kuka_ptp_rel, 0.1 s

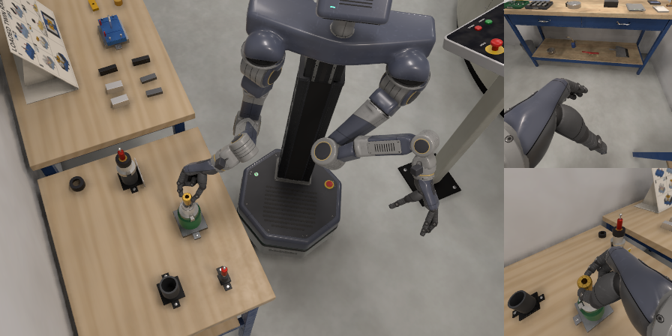R joints 34 9 -32 122 -42 -97 103, 433 -382 1013, 66 -20 -72, -29 -96 0, 15, tips 15 26 124, 15 65 125, 6 46 63, -10 42 56, -22 41 51. L joints -43 51 75 134 -29 -99 5, 425 287 1053, 40 -38 -83, -56 -82 10, 96, tips 15 12 123, 21 -106 124, 4 -106 125, -13 -107 122, -28 -104 102. Torso joints 623. Base. Camera 1043 -180 2366, -48 -1 -88, -13 99 6

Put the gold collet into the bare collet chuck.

R: GRIP(0.0)
